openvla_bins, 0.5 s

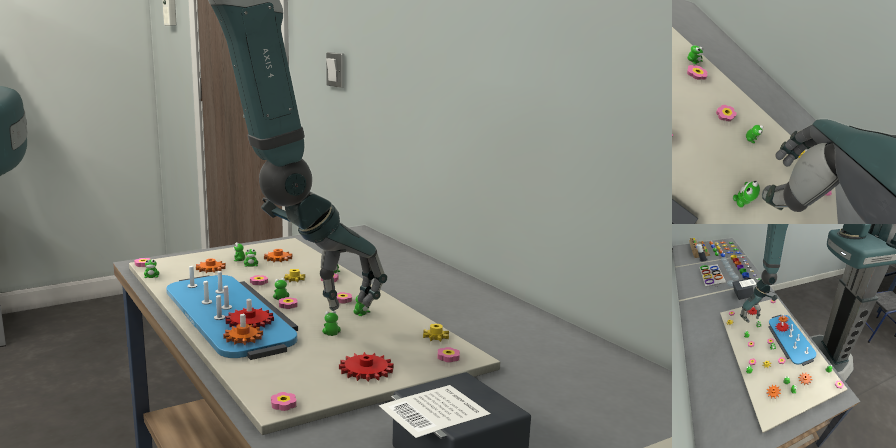R 22 119 1173, 0 96 27, 89 -12 43, 38, tips 15 20 125, 24 73 126, 7 74 125. Base. Camera 503, 0 -96 -27

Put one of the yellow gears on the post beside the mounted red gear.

216 136 120 128 146 132 102 128 128 128 128 128 128 128 128 128 128 128 128
